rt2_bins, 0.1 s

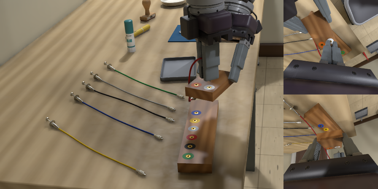R 447 -161 102, 11 61 -79, -99 17 -1, 59. L 443 -92 134, 0 -1 -100, -73 69 -1, 6. Camera 189 667 489, 42 -79 -44, -90 -42 -10

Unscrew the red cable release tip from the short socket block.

0 127 120 129 128 126 119 130 128 128 128 128 128 128 254
